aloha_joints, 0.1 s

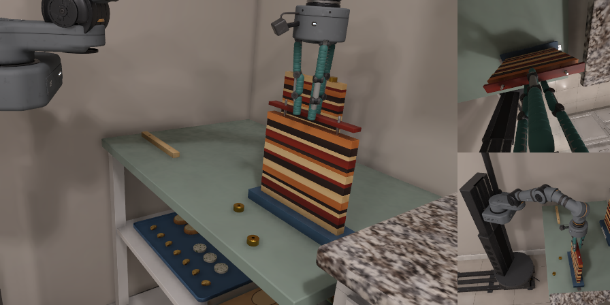R joints -2 23 55 44 -30 98 -103, 670 -179 253, -1 0 -100, 78 -63 -1, 32. Torso joints 838. Base. Camera 312 -924 442, 24 91 -34, 97 -23 5
[-0.026, 0.408, 0.966, 0.760, -0.526, 1.712, -1.798, 0.25, 0.838, 0.000, 0.000, 0.000]

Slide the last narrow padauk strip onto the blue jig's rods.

[-0.033, 0.417, 0.971, 0.768, -0.519, 1.696, -1.794, 0.19, 0.838, 0.000, 0.000, 0.000]
